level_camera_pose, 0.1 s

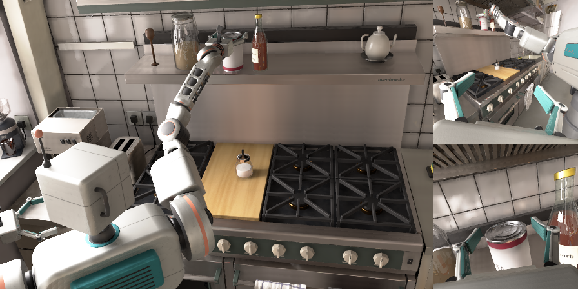R 13 571 1856, 36 -4 93, 93 0 -36, 124. L -685 965 1206, 88 7 46, 43 27 -86, 144. Camera 1252, -5 52 85, 100 9 0
R503643714536496593593500464124 L329741551588507546543527414144

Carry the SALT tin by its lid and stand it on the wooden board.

R503643714536496593593500464084
